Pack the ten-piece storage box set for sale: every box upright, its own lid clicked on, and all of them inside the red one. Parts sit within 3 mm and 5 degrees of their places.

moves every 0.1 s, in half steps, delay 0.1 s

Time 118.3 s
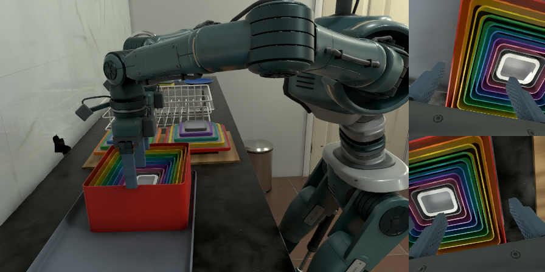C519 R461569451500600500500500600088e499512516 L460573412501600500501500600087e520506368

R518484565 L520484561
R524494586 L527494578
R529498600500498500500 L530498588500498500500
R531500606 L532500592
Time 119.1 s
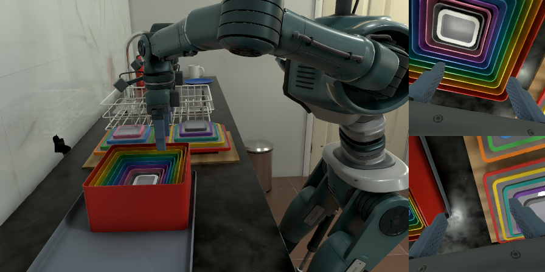C519 R471566487500600500499500600088e503509556 L471570444500600499499501600087e512501383

R529500606502498500500e552500594 L534500592502498500500
R529500606e558502588 L532500592
R531502606e564510585 L532500594
R531502606500498498500e569512577 L532500594
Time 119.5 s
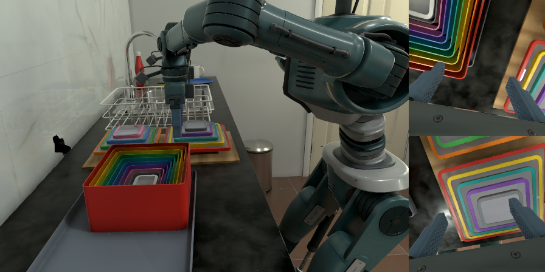C519 R477566511500600500497500600088e515510577 L479570465500600500498500600087e507499397

R529502606 L532500592500498500500
R527506598 L530502588
R524512586 L529504582
R518524559 L520506557
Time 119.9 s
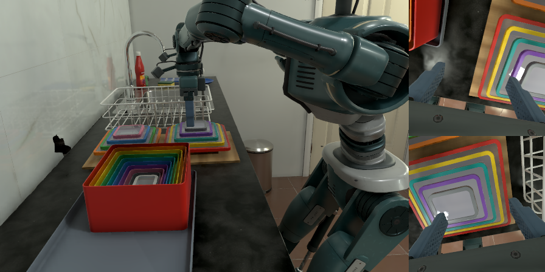C519 R484566534500600500496500600088e531514593 L486570486500600499497501600087e505499415

R510530531 L510506531
R501520510502498500500 L503504510
R500506502 L500502502
hold
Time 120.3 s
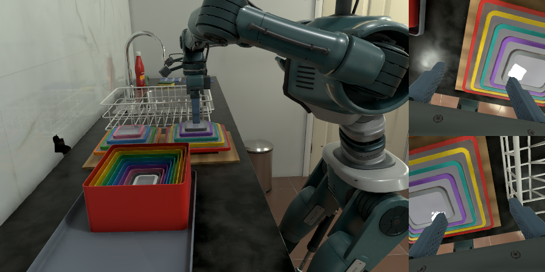C519 R486571543500600500496500600088e538517598 L489571494500600499497501600087e505500423

hold
R498516500500502498483 L498518500500498500491
R498534498 L498538500
R498546498 L498550502
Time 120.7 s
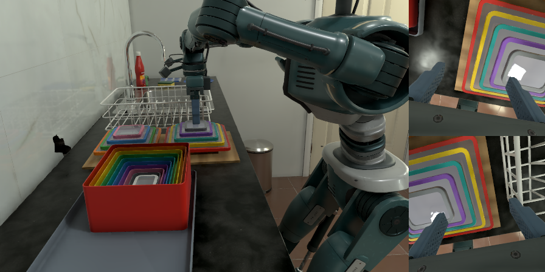C519 R486573543501600500496500600085e538518598 L489572494500600499497501600084e505501423

R500548500 L498550500
R500538500 L500538500
R500524498 L500524500
R500510496 L500512504
